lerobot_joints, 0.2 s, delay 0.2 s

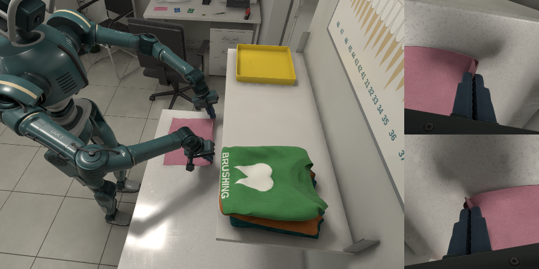R joints 76 29 -91 65 -103 52 -52, 652 -161 962, 40 20 -89, -91 3 -40, 2. L joints 71 17 -80 59 -115 59 -52, 656 79 962, 39 -21 -90, 91 -4 41, 2. Torso joints 506. Base. Camera 663 -710 1813, -5 62 -78, 100 7 0
{"right_j1.pos": 76.1, "right_j2.pos": 29.1, "right_j3.pos": -91.0, "right_j4.pos": 64.9, "right_j5.pos": -103.5, "right_j6.pos": 51.6, "right_j7.pos": -51.8, "right_grip.pos": 2, "left_j1.pos": 70.7, "left_j2.pos": 17.2, "left_j3.pos": -79.6, "left_j4.pos": 58.7, "left_j5.pos": -114.5, "left_j6.pos": 58.7, "left_j7.pos": -51.9, "left_grip.pos": 2, "t1.pos": 506.3, "forward.pos": 0.0, "left.pos": 0.0, "turn_left.pos": 0.0}

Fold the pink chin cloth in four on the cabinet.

{"right_j1.pos": 75.9, "right_j2.pos": 28.7, "right_j3.pos": -91.3, "right_j4.pos": 64.4, "right_j5.pos": -104.5, "right_j6.pos": 50.9, "right_j7.pos": -51.5, "right_grip.pos": 0, "left_j1.pos": 70.6, "left_j2.pos": 16.6, "left_j3.pos": -79.7, "left_j4.pos": 57.4, "left_j5.pos": -114.8, "left_j6.pos": 57.9, "left_j7.pos": -52.4, "left_grip.pos": 0, "t1.pos": 506.3, "forward.pos": 0.1, "left.pos": -0.1, "turn_left.pos": 0.0}
